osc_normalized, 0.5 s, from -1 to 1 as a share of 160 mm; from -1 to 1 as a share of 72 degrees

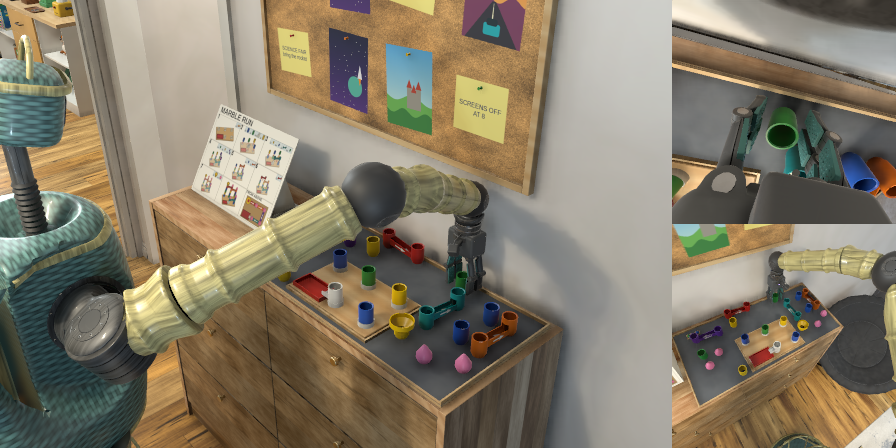R 934 -331 42, 0 0 -100, -7 -100 0, 54. Base. Camera -244 -1204 1026, 57 66 -49, 75 -67 -3

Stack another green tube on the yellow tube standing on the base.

[0.003, 0.002, -0.017, 0.001, 0.001, 0.000, 1.00, 0.000, 0.000, 0.000]
